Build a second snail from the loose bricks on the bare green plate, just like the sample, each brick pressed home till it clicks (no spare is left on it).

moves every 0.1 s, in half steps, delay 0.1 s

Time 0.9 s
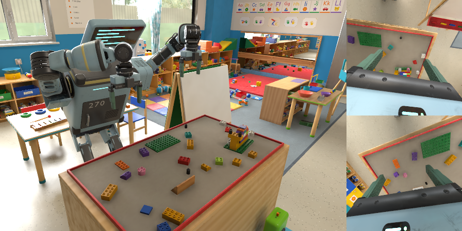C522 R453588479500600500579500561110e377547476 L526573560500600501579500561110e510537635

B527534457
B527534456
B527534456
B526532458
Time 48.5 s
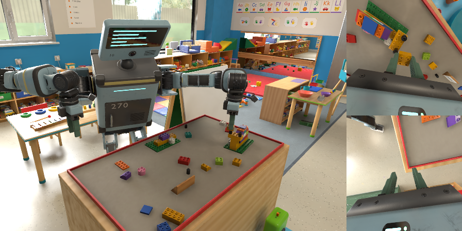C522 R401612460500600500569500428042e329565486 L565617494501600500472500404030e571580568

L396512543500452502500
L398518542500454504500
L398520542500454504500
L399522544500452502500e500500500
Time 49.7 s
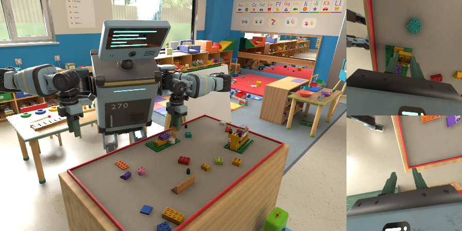C522 R401612460500600500569500428042e329565486 L504633521501600500565499424030e569582563

L486520505500492502500
hold
L500500500500500500500
hold
hold
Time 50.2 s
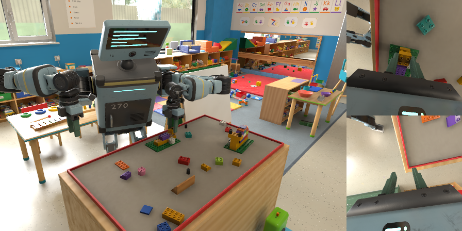C522 R401612460500600500569500428042e329565486 L501637522500600500569500427030e568585560

L502504500
L502508500
L500508502
L500506502
L500506500
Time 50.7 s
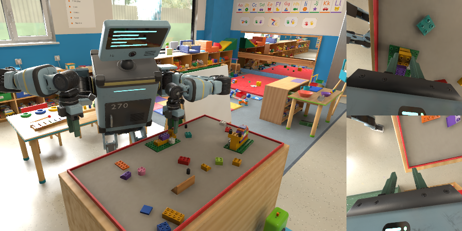C522 R402612460500600500569500428042e329565486 L501638522500600500569500427030e568585561

hold
L500504498
L498506498
L498512498
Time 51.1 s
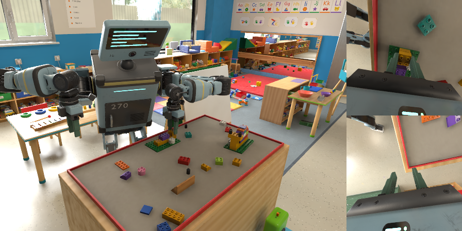C522 R401612460500600500569500428042e329565486 L501639522500600500569500427030e568586561

L500520498
L500528498
L500526500
L500528500
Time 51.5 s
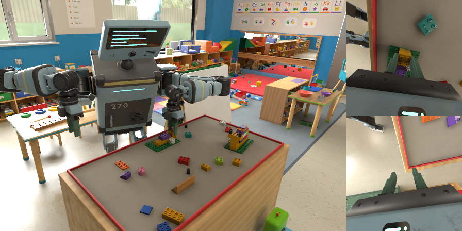C522 R401612460500600500569500428042e329565486 L501640522500600500569500427030e568586560

hold
hold
L500514500
L500504500500500500512
L500502500
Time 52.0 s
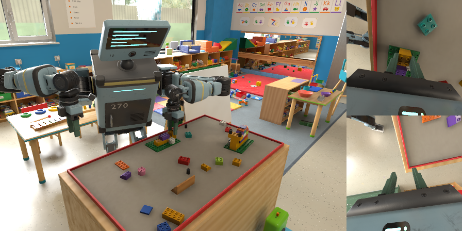C522 R401612460500600500569500428042e329565486 L501640522500600500569499427032e568587560

hold
hold
L502492498500502500512
L513466489500506500500
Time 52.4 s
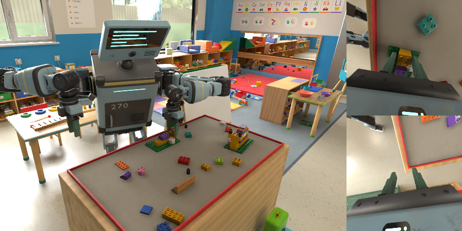C522 R401612460500600500569500428042e329565486 L501640522500600500568499427049e568587560

L529442478500514500500e505468514
L552448459500528500500e507474520
L574466441500540500500e509488523
L586480432500544500500
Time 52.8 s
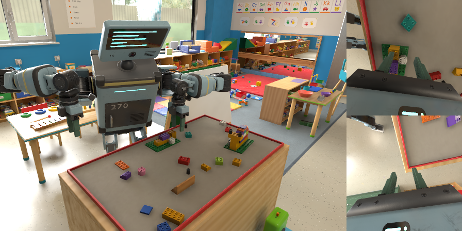C522 R401612460500600500569500428042e329565486 L509630515500600500556500417054e569582563

L588490432500546498500
L586496432500548498500
L586498430500548498500
L588500430500546498500
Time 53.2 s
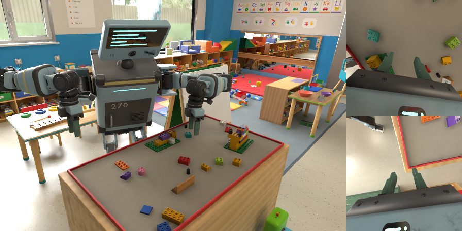C522 R401612460500600500569500428042e329564486 L528628500500600500525500403054e570583565

L586504430500546498500e491496481
L586506430498548498500
L586508430498548498500
L586514432500546498500
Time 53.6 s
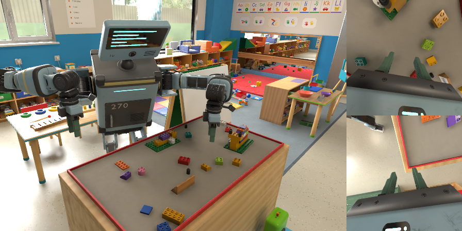C522 R401612460500600500569500428042e329565486 L547628485500600500490500400054e568583560

L586518432500546498500
L580522435498544498500
L574528439498540498500
L555534454500532498500
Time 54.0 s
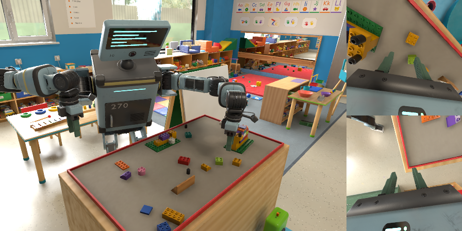C522 R402612460500600500569500428042e329565486 L565632472499600500458500409054e562585550

L536536470500520498500
L519526483498510498500
hold
hold
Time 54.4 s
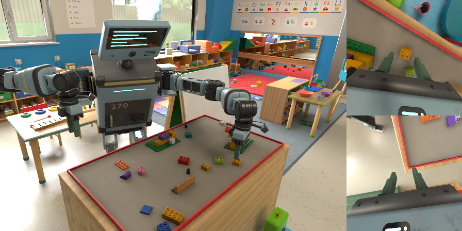C522 R402612460500600500569500428042e329565486 L572638466499600500447500415054e555587541

hold
L498518498500502500500
L498536496
L498542496500502500500
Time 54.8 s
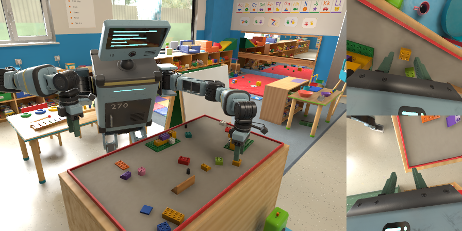C522 R401612460500600500569500428042e329565486 L572641466500600500446500416054e555588541

L498534498
L500518500e500502498
L500506500
hold
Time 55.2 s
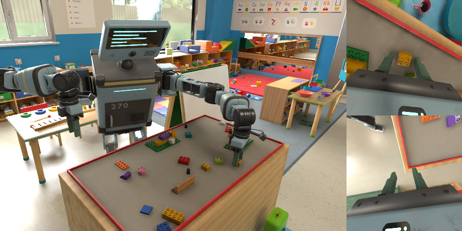C522 R402612460500600500569500428042e329565486 L572647465500600500446500416054e555591541

L500500500500500500460
L500500500500500500460
L500500500500500500460
L500500500500500500469
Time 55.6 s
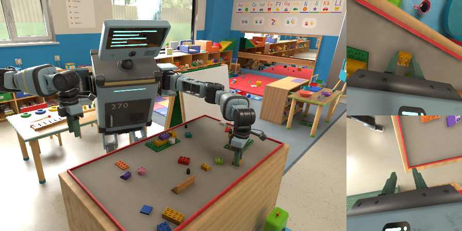C522 R402612460500600500569500428042e329565486 L571647465500600500445500416031e555591541

hold
hold
L483472513500502500500
L464446528500504500500
L445442544500506500500
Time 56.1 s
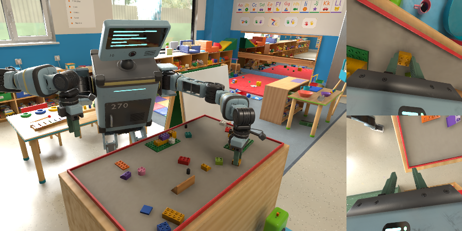C522 R402612460500600500569500428042e329565486 L570645466500600500445500416030e556590542

L427458557502506502500
L420466563502508502500e536484556
L416472565500508502500e529484548
L414474568500508502500e523486541
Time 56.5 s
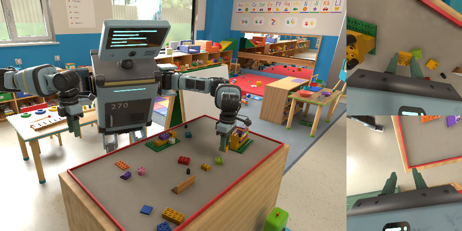C522 R402612460500600500569500428042e329565486 L556634477500600500441500419030e565586554

L412478568502508502500
L412482570502508500500
L412484568502510500500
L412486570502510502500
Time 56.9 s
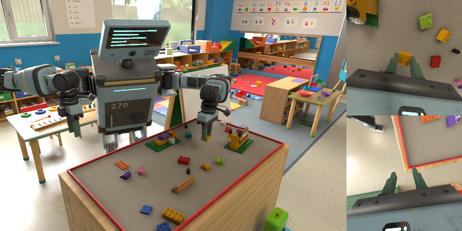C522 R401612460500600500569500428042e329564486 L537630492501600500436500423030e569584562

L410490570500508502500e502490508
L410494570500508502500
L410498568502508502500
L414506566502508502500
